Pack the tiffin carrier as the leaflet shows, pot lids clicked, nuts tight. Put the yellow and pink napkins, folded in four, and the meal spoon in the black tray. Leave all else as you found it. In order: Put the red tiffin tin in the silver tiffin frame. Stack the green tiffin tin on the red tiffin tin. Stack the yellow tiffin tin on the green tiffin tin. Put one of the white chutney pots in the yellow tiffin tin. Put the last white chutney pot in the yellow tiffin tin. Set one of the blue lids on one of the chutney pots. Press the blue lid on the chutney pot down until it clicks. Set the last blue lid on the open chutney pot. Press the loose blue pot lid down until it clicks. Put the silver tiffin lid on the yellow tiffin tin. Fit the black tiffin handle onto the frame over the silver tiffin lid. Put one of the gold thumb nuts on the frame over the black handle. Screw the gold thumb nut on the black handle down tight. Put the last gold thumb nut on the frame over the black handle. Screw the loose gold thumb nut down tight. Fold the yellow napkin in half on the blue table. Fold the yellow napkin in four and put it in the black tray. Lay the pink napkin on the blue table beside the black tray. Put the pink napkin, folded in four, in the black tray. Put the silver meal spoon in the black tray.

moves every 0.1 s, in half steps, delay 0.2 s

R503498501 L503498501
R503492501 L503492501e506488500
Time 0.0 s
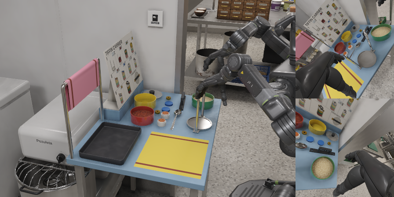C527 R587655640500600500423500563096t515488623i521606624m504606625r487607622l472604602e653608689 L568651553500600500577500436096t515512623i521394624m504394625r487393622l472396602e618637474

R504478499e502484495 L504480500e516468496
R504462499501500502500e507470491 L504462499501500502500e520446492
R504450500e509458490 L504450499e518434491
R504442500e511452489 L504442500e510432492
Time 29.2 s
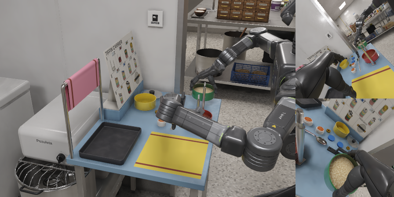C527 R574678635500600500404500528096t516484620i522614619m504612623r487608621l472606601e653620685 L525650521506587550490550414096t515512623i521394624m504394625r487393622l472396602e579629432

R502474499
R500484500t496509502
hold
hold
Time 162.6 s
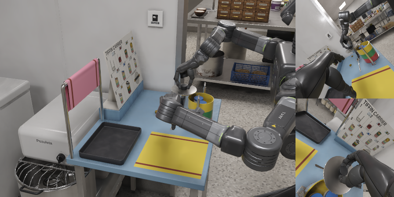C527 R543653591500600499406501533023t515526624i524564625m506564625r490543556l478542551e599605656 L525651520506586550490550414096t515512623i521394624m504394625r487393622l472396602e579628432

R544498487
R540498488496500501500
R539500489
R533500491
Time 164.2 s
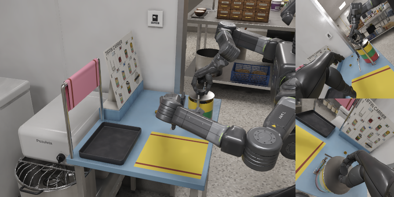C527 R562657584500600496406501533023t515526624i524564625m506564625r490543556l478542551e599606656 L525651520506586550490550414096t515512623i521394624m504394625r487393622l472396602e579628432

R503502501t500516495i498491497
R503506501
R503506503
R501506504
R501506502
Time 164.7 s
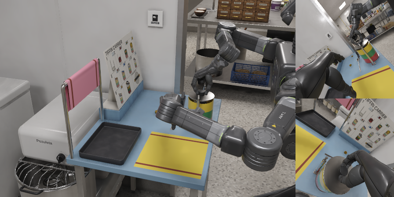C527 R562658584500600496406501533023t514526624i523564625m506564625r490543556l478542551e599607657 L525651520506586550490550414096t515512623i521394624m504394625r487393622l472396602e579628432

R503506501
R503504501
R503504501
R503504501
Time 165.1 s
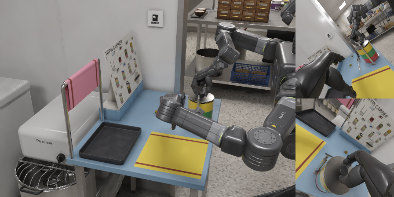C527 R562660585500600496406501533023t514526624i523564625m506564625r490543556l478542551e599608657 L525651520506586550490550414096t515512623i521394624m504394625r487393622l472396602e579628432

hold
R503500501
hold
hold
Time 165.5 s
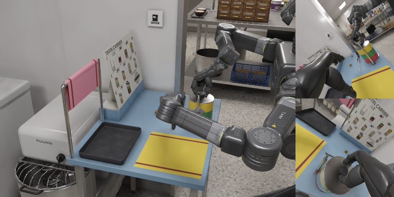C527 R561661585500600496406501533023t514526624i523564625m506564625r490543556l478542551e599608657 L525651520506586550490550414096t515512623i521394624m504394625r487393622l472396602e579628432

Rt502513497i499493498m500494498
Rt500504499i500498499m500498499
Rt500499500i500501500m500501500
Rt500499500i500501500
Rt500499500i500502500m500502500
Rt500498500i500503500m500503500
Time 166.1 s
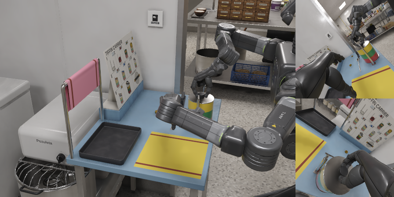C527 R561661584500600496406501533026t514524624i523565625m506565625r490543556l478542551e599608657 L525651520506586550490550414096t515512623i521394624m504394625r487393622l472396602e579628432

Rt500495500i500507500m500507500r500499501l500499501
Rt501492500i500510500m500510500r500497503l500499504
Rt501494500r500498506l500499503
Rt501497500l501499505
Rr500500503l501499504
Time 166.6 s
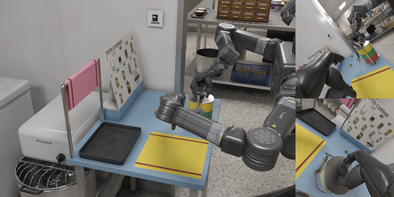C527 R561661584500600496406501533041t514518624i523574625m506574625r490541558l478541553e599609657 L525651520506586550490550414096t515512623i521394624m504394625r487393622l472396602e579628432

Rr500500502l501499504
Rr500500502
Ri501500500r500500502
Rr500500502l500500501
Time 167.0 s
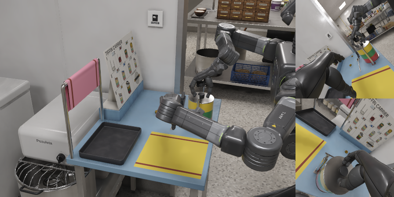C527 R561661584500600496406501533045t515516624i523577625m506577625r490540563l479539559e599609657 L525651520506586550490550414096t515512623i521394624m504394625r487393622l472396602e579628432

Rr500500502
Rr500500502
hold
R503488501
R503470501
R503446501
R503426503
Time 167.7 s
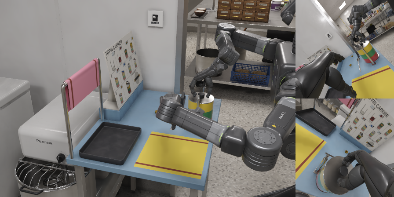C527 R562660584500600496406501533045t515516624i524576625m506577625r490540566l479539559e599607657 L525651520506586550490550414096t515512623i521394624m504394625r487393622l472396602e579628432

R500420511
R496432523
R492454540500498500500
R489478558503494501500
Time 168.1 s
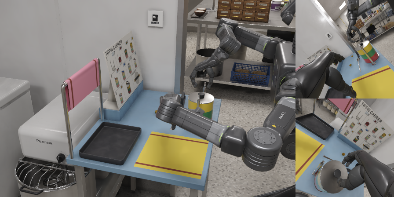C527 R561645586500600496406501533045t515516624i524577625m506577625r490540566l479539559e602599658 L525651520506586550490550414096t515512623i521394624m504394625r487393622l472396602e579628432

R484494573503494501500
R481504583502494499500
R479508586502494499500
R480510585501494502500
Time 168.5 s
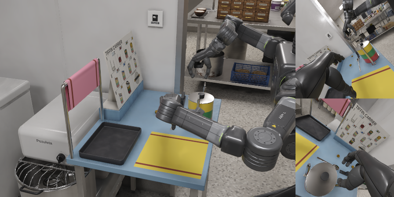C527 R558641598500600497405501530045t515516624i524577625m506577625r490540566l479539559e612602668 L525651521506586550490550414096t515512623i521394624m504394625r487393622l472396602e579628432

R480510585501494502500
R481510587502494499500
R480510585502494499500
R481514583503494501500e548510522
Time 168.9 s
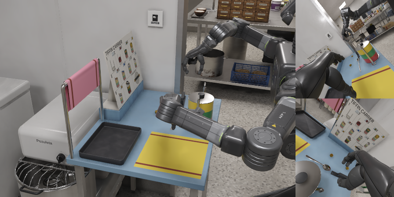C527 R553644616500600498403500526045t515516624i524577625m506577625r490540566l479539559e624607676 L525651521506586550490550414096t515512623i521394624m504394625r487393622l472396602e579628432

R483520576503494501500e542510518
R485524564503494501500e531516513
R489536552t500503500i499499500m500499500
R491550542t501509499i499496500m500497500r500500498l500500499
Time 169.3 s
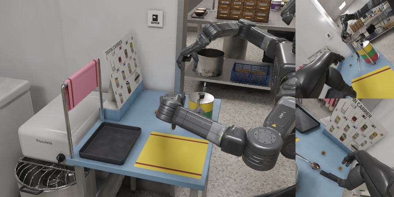C527 R549647633500600499402500521045t515516624i524577625m506577625r490540566l479539559e633610680 L525650521506586550490550414096t515512623i521394624m504394625r487393622l472396602e579628432

R496564532500498500500t500502500i500499500m501500500r499500500l501500500
R499574518t500499500m501500500r500500501
R500576506i500501500m500500501r500500501l500500501
R501572502t500499500m500499500
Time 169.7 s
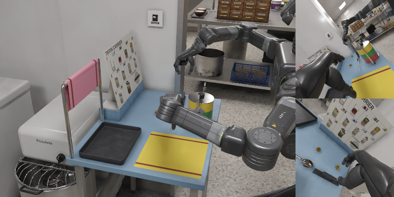C527 R547659641501600500402501519038t515521624i524574625m506575625r490540565l479539559e636616681 L525651521506587550490550414096t515512623i521394624m504394625r487393622l472396602e579628432

R502558499t500502500i500499500
R502544499t500501500
R502526499
Rt500499500
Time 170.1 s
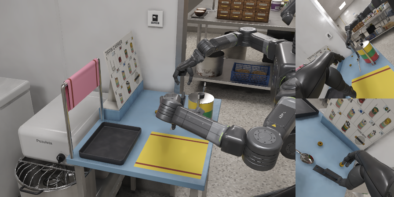C527 R547673641501600500402501519040t515520624i524575625m506575625r490540566l479539560e636621681 L525651521506587550490550414096t515512623i521394624m504394625r487393622l472396602e579628432

hold
hold
hold
R502508499
R503520501
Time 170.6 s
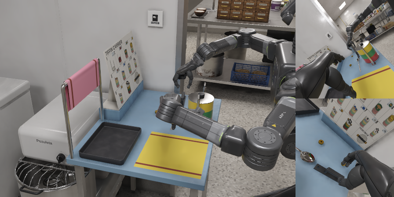C527 R547676641500600500402500519040t515519624i524574625m506574625r490540566l479539560e636621681 L525651521506587550490550414096t515512623i521394624m504394625r487393622l472396602e579628432

R503532501
R503538501
R502540499
R502534499
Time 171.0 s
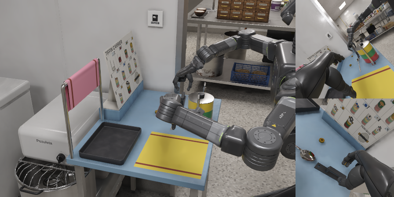C527 R547682641500600500402500519040t515519624i524574625m506574625r490540566l479539560e636624681 L525651521506587550490550414096t515512623i521394624m504394625r487393622l472396602e579628432

R502526499
R503518501
R503512501e497500499
R503506501e498494501
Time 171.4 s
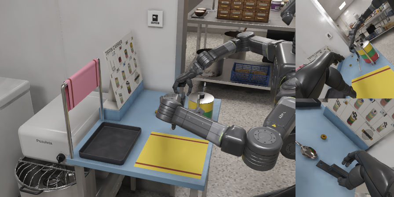C527 R547688641500600500402501519040t515519624i524574625m506574625r490540566l479539560e636626681 L525651521506587550490550414096t515512623i521394624m504394625r487393622l472396602e579628432

Re500498500
hold
hold
R502500499
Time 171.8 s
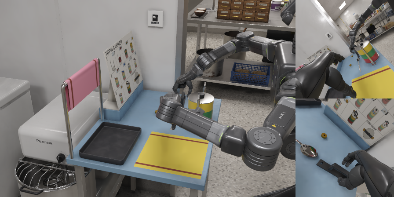C527 R547689641500600500402500519040t515519624i524574625m506574625r490540566l479539560e636626681 L525650521505586550490550414096t515512623i521394624m504394625r487393622l472396602e579628432

hold
Rt500504500i500496500m500496500
hold
Rt500504500i500496500m500496500
Rt500504500i500496500m500496500
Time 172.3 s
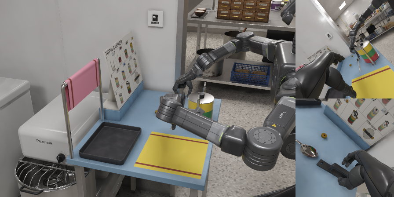C527 R547689641500600500402500519035t515522624i524571625m506572625r490540566l479539560e635626681 L525651521506587550490550414096t515512623i521394624m504394625r487393622l472396602e579628432

Ri500496500m500496500
Rt500503500i500496500m500496500
Rt500504500i500496500m500496500
Ri500496500m500496500
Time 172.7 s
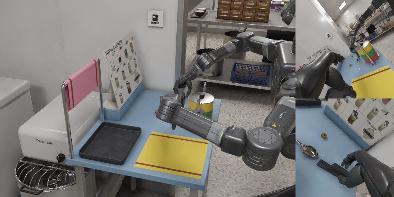C527 R547689641500600500402500519026t515526624i524567625m506567625r490540566l479539560e635626681 L525651521506587550490550414096t515512623i521394624m504394625r487393622l472396602e579628432

Rt500504500i500496500m500496500
Rt500504500i500496500m500496500
Rt500504500i500496500m500496500
Rt500504500i500495500m500496500
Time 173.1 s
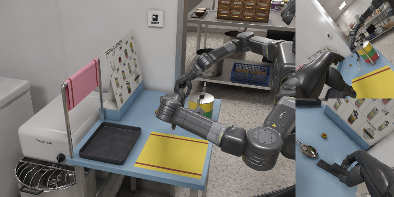C527 R547689641500600500402500519017t515530624i524562625m506562625r490540566l479539560e635626681 L525651521506587550490550414096t515512623i521394624m504394625r487393622l472396602e579628432

Rt500499500i500495500m500495500
Rt500504499i499498499m500499499
Rt501513496i499496498m500496498r500500498l500500498
Rt502522492i498494497m499494496r500500497l501500497
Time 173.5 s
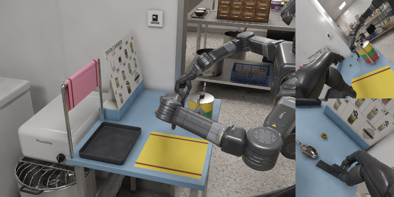C527 R547689641500600500402500519013t515530625i524558626m506559625r490540566l479539560e635626681 L525651521506587550490550414096t515512623i521394624m504394625r487393622l472396602e579628432

Rt502521492i499491497m499492496r500500497
Rt502520493i498490497m499490496r500500497l501501497
Ri498489496r500500497
Ri498489496r500500497l500500498
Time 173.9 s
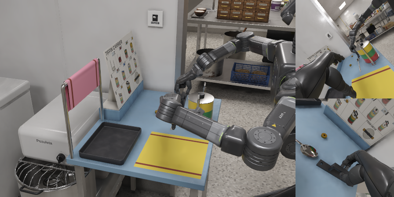C527 R547689641500600500402500519011t515534623i524560625m506560625r490540563l479539557e635626681 L525651521506587550490550414096t515512623i521394624m504394625r487393622l472396602e579628432

Rr500500497l500500498
hold
R501492502r500501497l500501498
R501486502
R502478499
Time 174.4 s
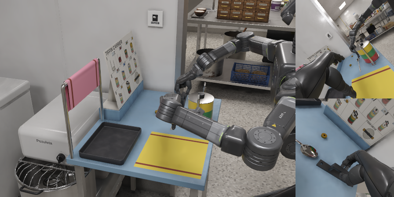C527 R547689641500600500402500519011t515533624i523559625m506559625r490540559l479540554e635626681 L525651521506587550490550414096t515512623i521394624m504394625r487393622l472396602e579628432

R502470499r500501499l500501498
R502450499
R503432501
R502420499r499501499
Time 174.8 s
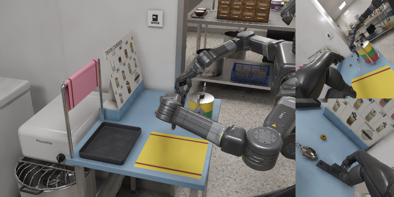C527 R547684641500600500402500519011t515533624i523559625m506559625r490541557l478541552e636624681 L525651521506587550490550414096t515512623i521394624m504394625r487393622l472396602e579628432

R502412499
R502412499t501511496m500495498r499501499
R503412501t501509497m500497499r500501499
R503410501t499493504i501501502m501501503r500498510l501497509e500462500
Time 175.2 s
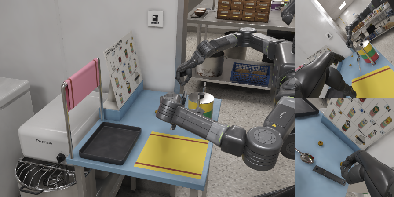C527 R547668641500600500402500519000t516545620i523553623m506552622r490542556l478542551e637618682 L525650521506587550490550414096t515512623i521394624m504394625r487393622l472396602e579628432

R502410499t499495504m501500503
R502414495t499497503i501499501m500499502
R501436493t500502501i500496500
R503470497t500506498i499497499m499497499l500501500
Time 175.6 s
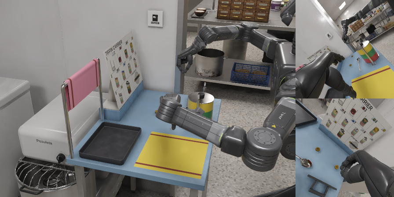C527 R547649641500600500402500519000t515540624i524555625m507552625r490540565l479539559e636610681 L525651521506587550490550414096t515512623i521394624m504394625r487393622l472396602e579629432

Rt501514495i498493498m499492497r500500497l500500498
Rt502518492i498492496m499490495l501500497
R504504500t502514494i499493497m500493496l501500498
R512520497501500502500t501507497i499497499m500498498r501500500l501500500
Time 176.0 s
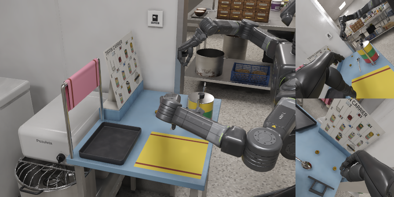C527 R547644640500600500402500519000t515544624i523552625m505550625r490540564l479539559e635609681 L525651521506586550490550414096t515512623i521394624m504394625r487393622l472396602e579629432

R522538496t500497500i500503500m501505500r500500502l500500502
R531558496500498504500t500491501i500507501m501509501
R536568494500498506500t500493501i500505500m501507501r500500502
R539574495t500491501i500507501m500507501l500500501
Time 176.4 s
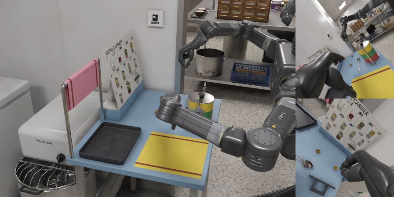C527 R550649640499600500402499519000t515543623i523553625m506552624r490540564l479539558e639612682 L525651521506586550490550414096t515512623i521394624m504394625r487393622l472396602e579629432

R539574495501500504500i500504500r500500501
R538574493500500506500t500494500i500506500m500506500
R536572492500498506500t500497500i500503500m500503500
R535570495500498506500t500495500i500505500m500505500
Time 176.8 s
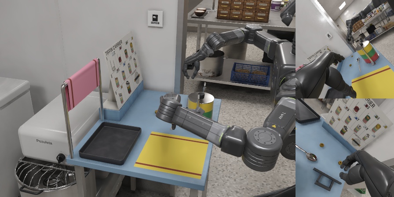C527 R557665639496600501402496518012t515533624i523560625m506560626r490540566l479539560e646619684 L525650521506587550490550414096t515512623i521394624m504394625r487393622l472396602e579629432

R531568496
R525566497501500502500t500496500i500504500m500504500
R518562497501500502500
R510552498t500498500e499512498
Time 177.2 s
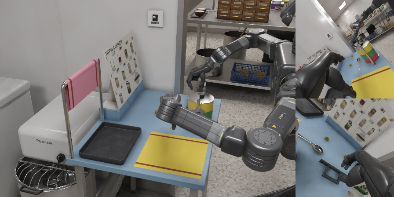C527 R564680638492600501402492518022t515528624i523566625m506566626r490540566l479539560e652624685 L525650521506587550490550414096t515512623i521394624m504394625r487393622l472396602e579629432

R504540499
R500526500
R500518500
R501508502
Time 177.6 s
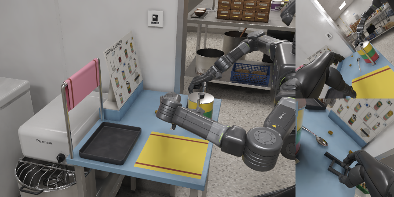C527 R565690637491600501402491518026t515526624i523568625m506567626r490540566l479539560e651627684 L525650521505587550490550414096t515512623i521394624m504394625r487393622l472396602e579628432

hold
hold
R500504500
R500510500
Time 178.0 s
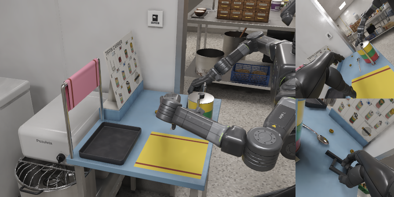C527 R565692637491600501402491518026t515526624i523568625m506567626r490540566l479539560e651627684 L525650521506587550490550414096t515512623i521394624m504394625r487393622l472396602e579628432

R500518500
R500520500
R500520500
R500516500
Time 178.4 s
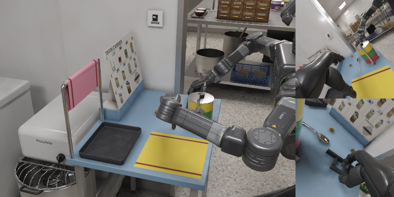C527 R565696637491600502402491518026t515526624i523568625m506567626r490540566l479539560e650628684 L525650521506587550490550414096t515512623i521394624m504394625r487393622l472396602e579628432

R500512500
R500506500
R503504501
R503502501
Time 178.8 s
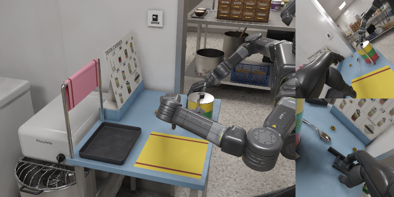C527 R565698637491600501402491518026t515526624i523568625m506567626r490540566l479539560e650630684 L525650521506587550490550414096t515512623i521394624m504394625r487393622l472396602e579628432

hold
hold
Rt500504501i500495500m500495500
hold
Rt500505500i500495500m500494500
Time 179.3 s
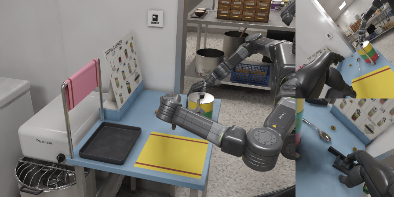C527 R565699637491600501402491518024t515527624i523567625m506566626r490540566l479539560e650630684 L525650521505586550490550414096t515512623i521394624m504394625r487393622l472396602e579628432

Rt500507500i500495500m500494500
Rt500507500i500495500m500494500
Rt500506500i500494500m500494500
Rt500507500i500494500
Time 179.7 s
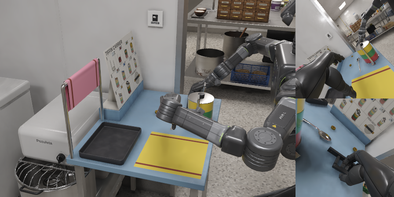C527 R565698637491600501402491518011t515533625i523560626m506559626r490540566l479539560e650630684 L526650521505586550490550414096t515512623i521394624m504394625r487393622l472396602e579628432

Rt500503499i500498500m500498499
Rt501512496i499496498m500495497r500500499l500500499
Rt502520492i498493496m499491495r500500497l501500497
Rt502525490i498490495m499489494
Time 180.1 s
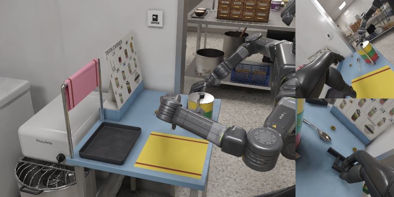C527 R565698637491600501402491518008t515534625i524557626m507557626r490540566l479539560e650630684 L526650521505586550490550414096t515512623i521394624m504394625r487393622l472396602e579628432

Rr500500497
Rt502522491i498489496r500500497l501500497
hold
Rr500500497
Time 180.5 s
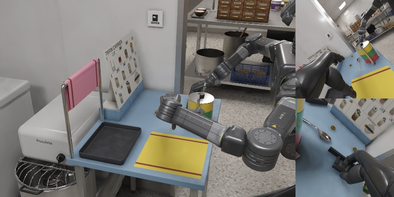C527 R565699637491600501402491518006t515536625i523557625m506557625r490540562l479539556e650630684 L526650521506586550490550414096t515512623i521394624m504394625r487393622l472396602e579628432

Rr500500497l500500498
hold
hold
R498500501500500496500r500501498l500501499
R496498501498500490500
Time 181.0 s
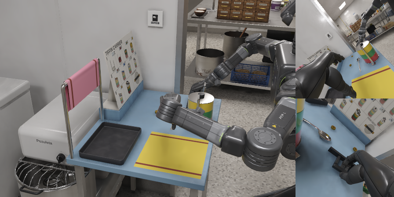C527 R565699637491600501402491518006t515536624i523557625m506557625r490540559l479539553e650630684 L525650521505586550490550414096t515512623i521394624m504394625r487393622l472396602e579628432

R496494501497500486500
R494490502497500482500r499501499l500501499
R494490500496500480500
R494490500496500478500
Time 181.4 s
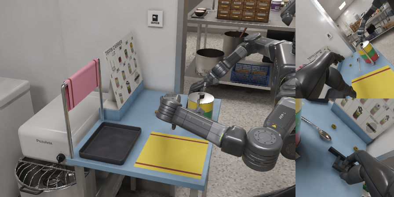C527 R565698638499600500402499518006t515535624i523557625m506557625r490541557l479540552e647628683 L525650521506587550490550414096t515512623i521394624m504394625r487393622l472396602e579628432

R494490502496500478500r500502499l500501499
R494490502496500480500
R494492502496500480500
R494490500496500480500
